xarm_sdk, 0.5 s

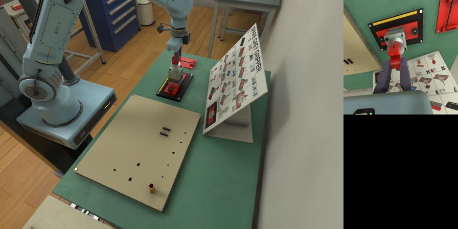R 461 360 152, 0 1 -100, 1 100 1, 20. Base. Camera 712 -303 602, -26 58 -77, 92 38 -2
arm.set_servo_cartesian([460.8, 359.7, 151.9, 179.7, 0.2, 179.4])
arm.set_gripper_position(230)
base.move(0.0, 0.0, 0.0)

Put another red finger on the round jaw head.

arm.set_servo_cartesian([460.5, 359.8, 137.7, 179.7, 0.2, 179.4])
arm.set_gripper_position(0)
base.move(0.0, -0.2, 0.0)
